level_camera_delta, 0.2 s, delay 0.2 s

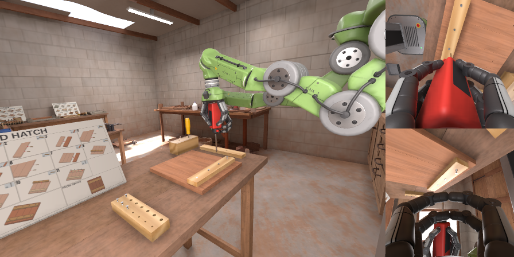R 134 209 863, -10 64 -76, 99 0 -13, 0, tips 18 -8 130, 18 5 130, -18 6 130, -18 -7 130. L 89 140 740, 5 100 -1, -89 5 46, 18, tips 21 16 144, 18 -18 145, -18 -16 145, -18 18 145. Base. Camera 364, -1 21 98, 100 6 0

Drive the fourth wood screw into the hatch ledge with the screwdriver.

R500500500500500500500t500501499i500497499m500497499r500503499 L524493538501536500485t498470483i500544471m500543471r500458472 B500500500
